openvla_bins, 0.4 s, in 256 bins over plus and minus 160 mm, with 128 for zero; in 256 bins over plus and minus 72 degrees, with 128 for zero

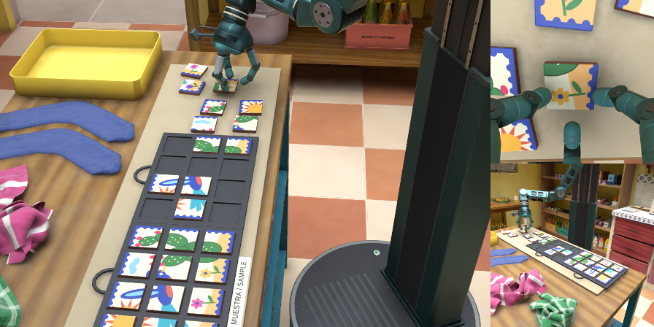R -27 -207 1559, 3 77 64, 63 -52 59, 42, tips 0 -34 153, 28 16 152, -19 11 149. Base. Camera 879, -3 -77 -64

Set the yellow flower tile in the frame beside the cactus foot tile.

115 115 110 132 109 118 47 128 128 128 128 128 128 128 128 128 128 128 128
